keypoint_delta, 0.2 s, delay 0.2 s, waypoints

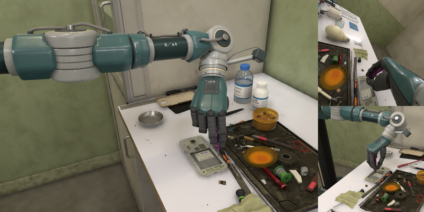R 105 374 497, 2 99 -14, -28 -13 -95, 0, tips 15 40 124, 25 56 126, 6 50 124, -10 41 61, -21 40 55. Camera 447, -4 49 87, 100 8 0

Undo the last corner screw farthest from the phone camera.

R502508484503500503516499501t500502499i499497499m500500500r500500500l501500500
